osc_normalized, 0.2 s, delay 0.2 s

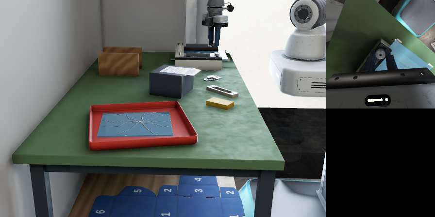R 390 -243 71, -1 0 -100, -70 72 1, 23. Base. Camera 435 1506 402, 9 -93 -34, -99 -10 0

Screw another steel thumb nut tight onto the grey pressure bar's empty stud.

[0.000, 0.000, 0.000, 0.000, 0.000, -0.599, 0.69, 0.000, 0.000, 0.000]
